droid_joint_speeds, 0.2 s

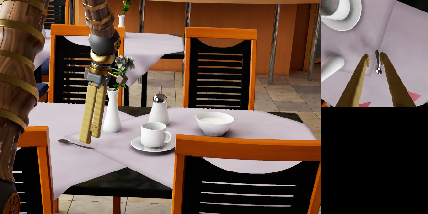R joints 10 33 109 15 37 -91, 825 -90 44, 6 15 -99, -93 36 0, 42. Camera -817 -318 666, 95 0 -30, 1 -100 4

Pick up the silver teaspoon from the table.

[-0.02, -0.01, 0.07, 0.02, -0.06, 0.00, 0.80]
